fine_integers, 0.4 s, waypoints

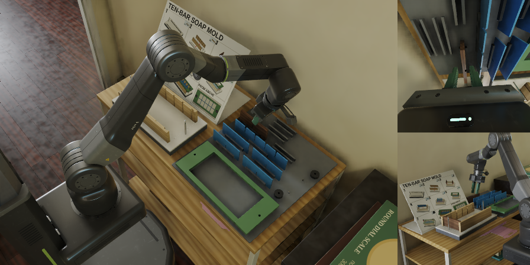R 630 -182 807, 0 32 -95, -100 0 0, 27. Base. Camera -101 -710 1824, 41 47 -78, 75 -66 0
63046,-18165,80665,-20477,20448,3284,2727,0,0,0

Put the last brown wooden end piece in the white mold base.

62928,-18104,77416,-20476,20455,3325,2728,4,0,1
